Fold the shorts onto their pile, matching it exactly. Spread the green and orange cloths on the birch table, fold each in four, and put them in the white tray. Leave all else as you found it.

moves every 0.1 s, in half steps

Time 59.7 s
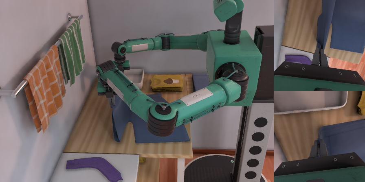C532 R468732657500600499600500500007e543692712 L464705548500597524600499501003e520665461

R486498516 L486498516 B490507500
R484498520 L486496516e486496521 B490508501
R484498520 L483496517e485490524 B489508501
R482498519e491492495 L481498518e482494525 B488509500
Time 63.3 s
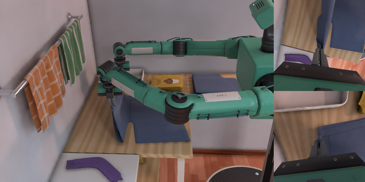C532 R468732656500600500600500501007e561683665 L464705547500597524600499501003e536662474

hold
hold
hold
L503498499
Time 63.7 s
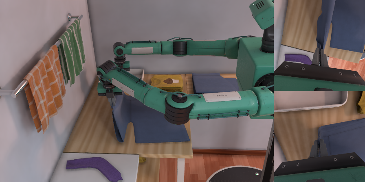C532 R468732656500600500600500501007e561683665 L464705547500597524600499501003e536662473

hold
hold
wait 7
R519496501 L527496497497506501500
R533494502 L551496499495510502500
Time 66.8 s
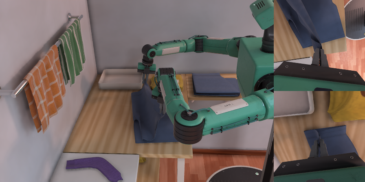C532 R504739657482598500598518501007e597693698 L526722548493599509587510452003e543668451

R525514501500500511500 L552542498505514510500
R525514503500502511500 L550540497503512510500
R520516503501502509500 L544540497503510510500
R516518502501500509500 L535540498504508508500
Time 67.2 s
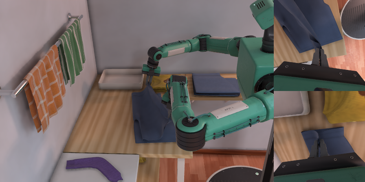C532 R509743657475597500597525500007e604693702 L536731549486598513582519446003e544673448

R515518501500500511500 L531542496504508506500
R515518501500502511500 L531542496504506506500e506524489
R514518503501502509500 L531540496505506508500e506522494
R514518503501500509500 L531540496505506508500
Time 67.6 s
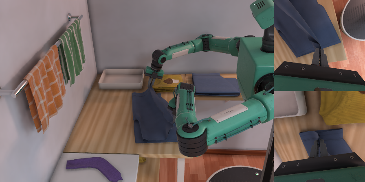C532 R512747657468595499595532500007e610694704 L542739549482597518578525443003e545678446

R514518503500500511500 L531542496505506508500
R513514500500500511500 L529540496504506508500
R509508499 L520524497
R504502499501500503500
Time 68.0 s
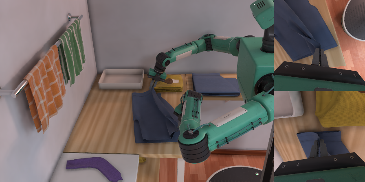C532 R514750657463593499593537500007e614694705 L547747548478595522575531441003e547684445

R500498500
hold
hold
hold
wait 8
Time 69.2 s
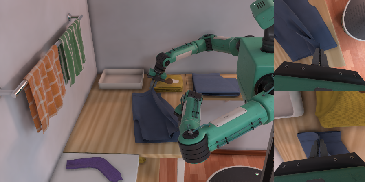C532 R514750658463593499593537500007e614694705 L547747548478595522575531441003e547684445

R494492498501500498500 L484484498497498497500
R486486497501500496500 L465468498493496491500
R482482498500500494500 L456460497491496488500
R483484500500500494500 L459460496491494490500
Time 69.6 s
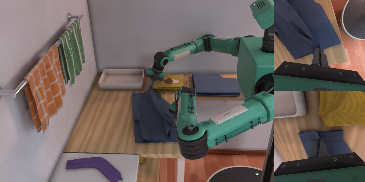C532 R511748657465594500594535501007e611694704 L541742548483597518577524442003e545679446

R484482498500500494500 L459460496489494490500
R484482498500500494500 L458460498489494490500
R482482498500500494500 L456460497491494490500
R484484498500500494500 L458460498491494490500
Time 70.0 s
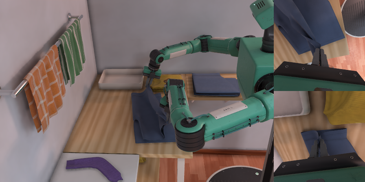C532 R507745657470595499595530501007e606695702 L532734548490599510581514444003e543673450

R484482498502500494500 L458458498491496490500
R484484498500502494500 L458460498491496490500
R482482498500502494500 L459460496491494490500
R482482498500500494500e477500487 L459460496491492490500e490472528
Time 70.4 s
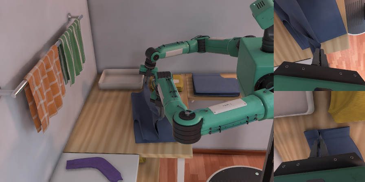C532 R503742657475597500597525500007e600694699 L522726548497600503584504446003e541669454

R482482498e469494485 L456460497494492494500
R479482499501500496500 L456460497496490499500
R477482498502500494500 L455458496500488500500
R477480498500500494500 L454460498500488500500
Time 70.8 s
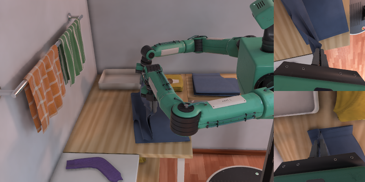C532 R498739657478598500598522500007e595693696 L513717548500600500588500452003e540663458

R477482498500500494500 L455462496500488500500
R477480498500500494500 L456460499499488502500
R479480499 L456460497499490502500
R479480499501500496500 L456460497499490502500
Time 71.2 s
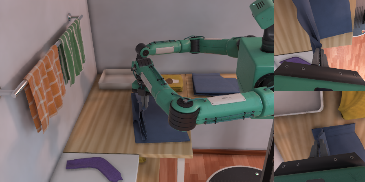C532 R493736657482598499598518500007e589692693 L503710548500600500591500459003e539660461

R477482498502500494500 L456460497500488500500
R477482498500500494500 L456460499500488500500e497476526
R475482499500500494500 L454464498500488500500
R473482499500500494500 L452464497499486502500
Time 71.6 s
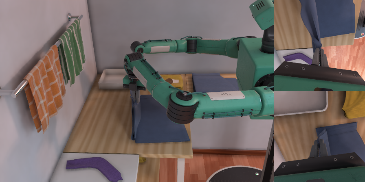C532 R488732657487599499599513500007e582691688 L493702548500600500595500467003e538655466

R471482498500500494500e460480469 L453464496499486502500
R475484497502500494500 L457468495499486502500
R485486499501500496500 L474478497
hold
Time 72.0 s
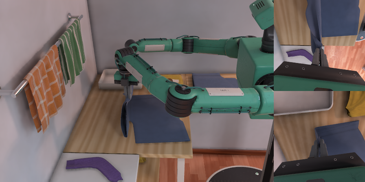C532 R482730657491600499600509500007e576687683 L484696548500600500597500476003e538653471

hold
hold
hold
hold
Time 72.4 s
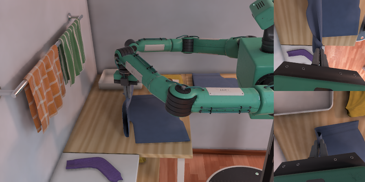C532 R482729657491600499600509500007e576687683 L484696548500600500597500476003e538652471

hold
hold
R503498499
hold
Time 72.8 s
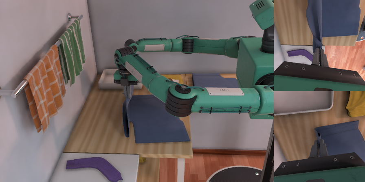C532 R482729657491600499600509500007e576687683 L483696548500600500597500476003e538652471

hold
hold
hold
hold
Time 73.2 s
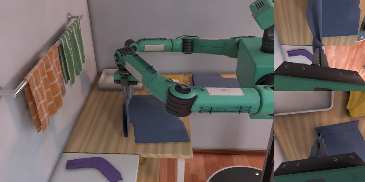C532 R482730657491600499600509500007e576687683 L483696548500600500597500476003e538652471

hold
hold
hold
hold
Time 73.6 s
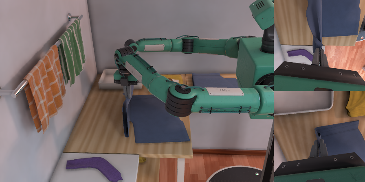C532 R482730657491600499600509500007e576687683 L483696548500600500597500476003e538652471

hold
hold
hold
L506500496
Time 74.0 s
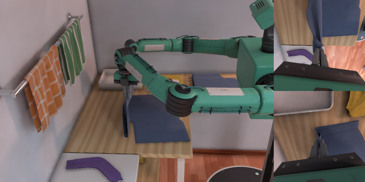C532 R482730657491600499600509500007e576687683 L483696548500600500597500476003e538652471

R511504500501500503500 L517508495500502500500
R519510501502500507500 L527518495500504500500
R523514500501500509500 L532522495498506499500
R525514501502500507500 L534522495498508499500
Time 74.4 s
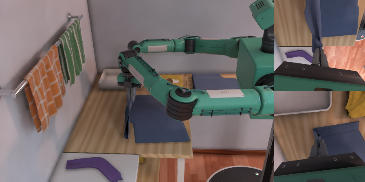C532 R486732657487599500599513501007e580689686 L488700548500600500596500472003e538654469

R523514500501500509500 L534526495500508500500
R523516500501502509500 L534532495500508500500
R522516499501502509500 L534534495500510500500
R522516499500500511500 L533534497498510499500
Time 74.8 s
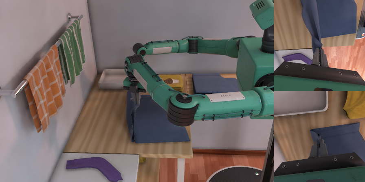C532 R490736657481598500598519500007e586691690 L495706548500600500594500466003e538658465

R522514499500500511500 L533532497498510499500e502512490
R523514500498500510500 L535532498500510500500
R523514500499500508500 L535532498503508503500
R522516497501500509500 L537532497504508506500
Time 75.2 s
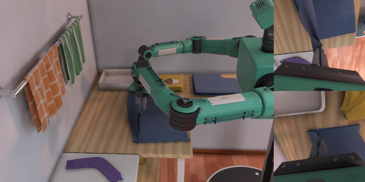C532 R494739657474597500597526500007e592693695 L502714548498600501592502460003e539661461

R520514499501500509500 L537532497504508508500
R520514499500500506500 L537532497504510508500
R520514499500500506500 L537530498505510508500
R520516499502500507500 L535530498505508508500
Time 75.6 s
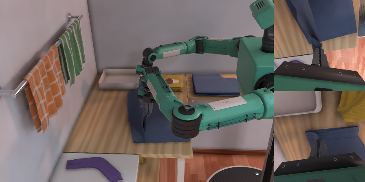C532 R498743657469595500595531500007e598695698 L509721548492600505588509454003e541665456

R520514499501500509500 L537532497505508508500
R522514499499500508500 L537532497505508508500
R522514499499500508500 L537530498505508508500e506512483
R520514499501500509500 L537530498504508508500
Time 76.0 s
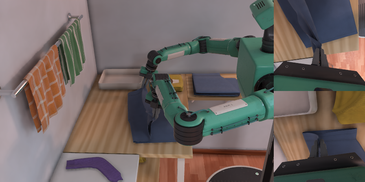C532 R502747657463593500593537500007e604696701 L516728548487599509585516450003e542669451

R518514498500500506500 L537530498505508508500
R518512498500500506500 L537532498505506508500
R518510498500500506500 L535530498507504511500
R518510498502500507500 L537532498507506511500
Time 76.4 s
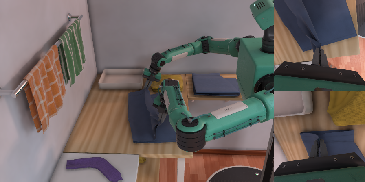C532 R505749657459591500591541500007e608697702 L524735548480597514581524447003e544672448

R517512500501500509500 L537532497507506511500
R517514500499500508500 L537532498505504510500
R517512500500500506500 L537530498505504510500
R517510500500500506500e515494505 L534528500505504508500
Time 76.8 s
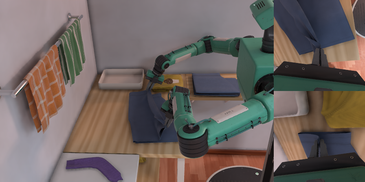C532 R509753657454589500589546500007e613697704 L531742548474595518577532445003e546678445

R511506498 L522518497504504506500
hold
R503498499
L501498498
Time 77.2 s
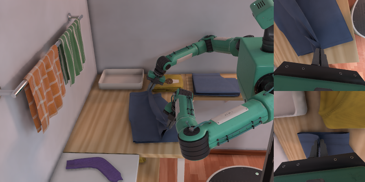C532 R510754657453588499588547500007e615696705 L533743548472594520576534445003e546679444

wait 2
L501498496
R501496498 L501500496
L501500496
hold
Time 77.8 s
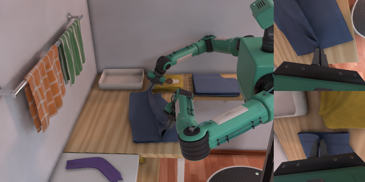C532 R509753657453588499588547500007e615696705 L533743547472594520576534445003e547679444

hold
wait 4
Re499526491
Re507544488
Re508552484
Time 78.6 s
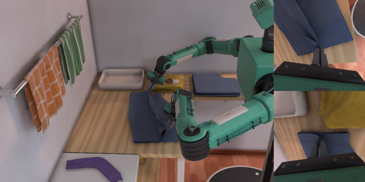C532 R510753657453588499588547500007e616700704 L533743547472594520576534445003e547679444

Re507552481
R503498499e506556479
Re505558474
Re504560472
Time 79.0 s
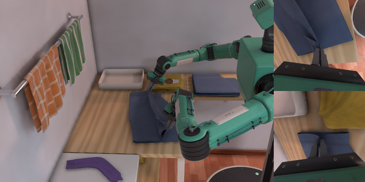C532 R509753657453588499588547501007e618711700 L533743547472594520576534445003e547680444

Re503560467
R503500499e502550471
Re500526483
R503498499
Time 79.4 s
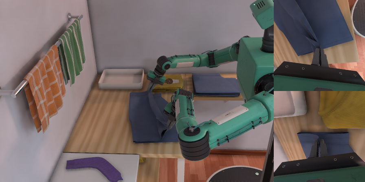C532 R510753657453588499588547500007e619721695 L533743547472594520576534445003e547679444

hold
hold
hold
hold
R506500500501502503500 L513510498501500504500
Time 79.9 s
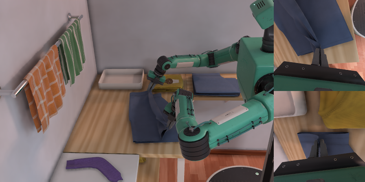C532 R510753657453588500588547500007e619721695 L533744547472594520576534445003e547679444

R511504500501502504500 L526522499503500510500
R513508498501500504500 L533526497503502510500
R513506500501500504500 L531526496503502510500
R513506500501500504500 L530526498503502510500
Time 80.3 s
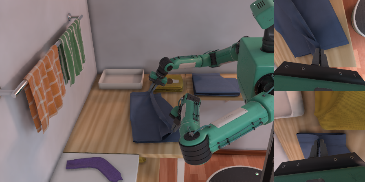C532 R512755657450587500587550500007e622721696 L539750547466591522573541445003e548684443

R513508500500500506500 L530526498503502510500
R513508500500500506500 L532526499502502511500
R513506500501500504500 L532528499502500511500
R513506500500500506500 L529524498503502510500
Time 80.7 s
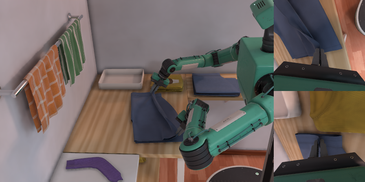C532 R514757657447585500585553500007e626721697 L545756547459588524569547445003e549691444

R515506499500500506500 L527524497505502510500
R515506499502500507500 L526522499505502510500
R515506499502500507500 L526522499505502510500
R515506499500500506500 L529516498505500510500e506524502
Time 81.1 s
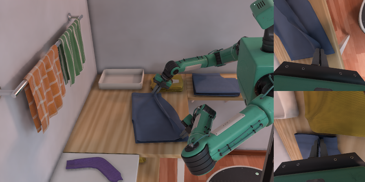C532 R517759657443582500582557501007e631720698 L550760547453584528564554446003e551697444

R515504499500502506500 L531510496505500508500
R511502500 L522504497502500505500
hold
R502498501
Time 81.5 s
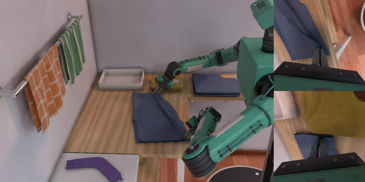C532 R519760657441581500581559500007e634720699 L554761547450582530562557447003e551700444

hold
hold
hold
R504496499500500500518 L503496497500500500519
R504492499 L504492495
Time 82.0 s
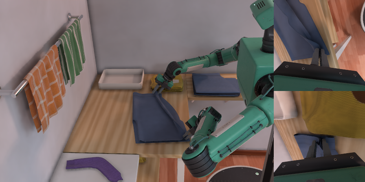C532 R519759657441581500581559500024e634720699 L554761547451582530562557447015e552700444

R504494499
R504498499501500498505 L506498496498500499506
R513494498 L511494493
R522490497501500496506 L521490489500500500506
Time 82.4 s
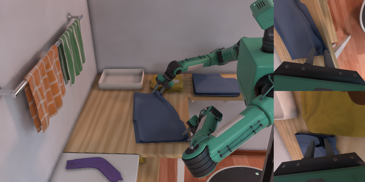C532 R521758657442581500581558500035e635719700 L556760546451582529562557446033e552700444

R528484499499500496500 L526488488
R527480497500500494505 L526486488499500497505
R522470497501498485500 L521472489493500489500
R517460494502496477504 L517460489488500481506
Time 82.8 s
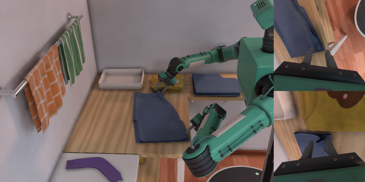C532 R526753657448586500586552501044e636715702 L560755544455585527565552445044e552699443

R513452492501496473500 L516454491484500475500
R514452490502494471500 L516452491484500473500
R506456483503490474500 L503452497485502477500
R499460472504486476504 L490452505486504480504
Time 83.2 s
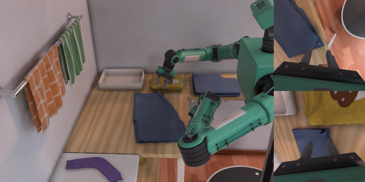C532 R527744655466594499594534507048e626713701 L562745543471594517572534439048e547689446

R495462466504484478500 L482452508487506483500e482446515
R493464466503484480503 L480452508489508483500e486446514
R495462468503484480500e434494478 L480452508489508483500
R495462466503484480500e432480482 L480452508489506483505
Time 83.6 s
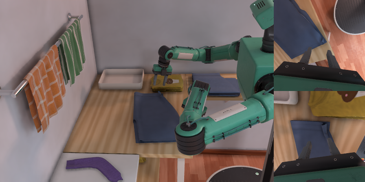C532 R526737648481598499596519519051e612713697 L557735545484598510572519433053e544678449

R493460468503484480500e433468486 L480452508487506483500
R495462468503484480504e433464484 L482452508487506483500
R495460468503484480500e436460483 L482450508489506483500
R496462469503484480500e440460483 L483454506489506483500
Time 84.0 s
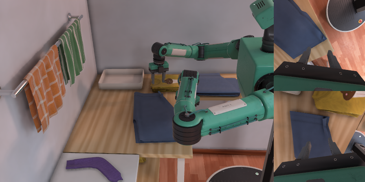C532 R524729642496600500595504530055e599706694 L553725547497600502571504429053e541670453

R499476480e461476486 L490472503
R501490492499498496500e485492495 L497490501499502497503
L501498498500500500500
R502498501500500500500
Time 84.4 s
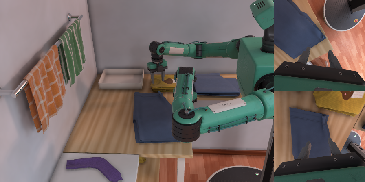C532 R524727640500600500595500533055e594702693 L552723548500600500570500428056e541668455

hold
R501498498
hold
L503498499
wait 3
R501500498
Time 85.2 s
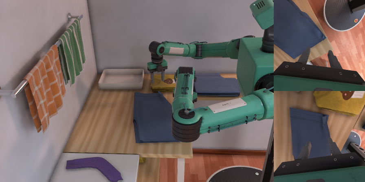C532 R524727640500600500594500533055e594702693 L552723548500600500570500428056e541668455

hold
R503500499
hold
hold
R501498498
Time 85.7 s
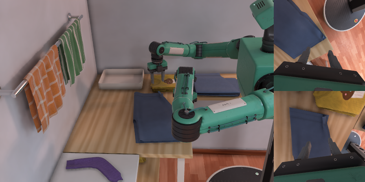C532 R524728640500600500594500533055e594703693 L552723548500600500570500428056e541668455

R507498488500492500500 L488500509500506500500
R517500470500478500500e495486502 L464504529500514500500
R524502458500466500500e492474505 L443508545500520500500
R525502454500464500500e490472505 L437508551500524500500
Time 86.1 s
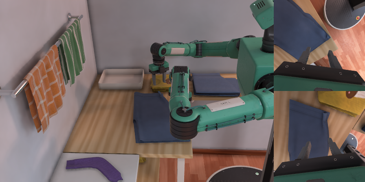C532 R527728635500600500589500546055e594700693 L545724553500600500563500423056e539669460

R526502452500464500500e487474502 L438508552500524500500
R527502450500462500500e485474499 L439506550501524503500
R527502450500462500500e483484494 L437506550501524503500
R527502450500464500500e484494492 L437506550501524503500
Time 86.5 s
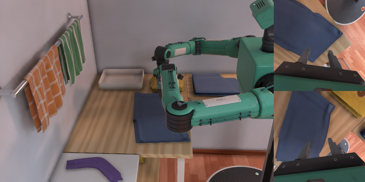C532 R532729625500600501573500568055e591695693 L531726564500600500549499413056e536670471

R526502452498464499500e483498489 L437508550502524501500
R525502454498464499500e482488491 L437508551502524501500
R526502452500464500500e477484487 L438508552499524502500
R527502450500464500500 L439508550499524502500
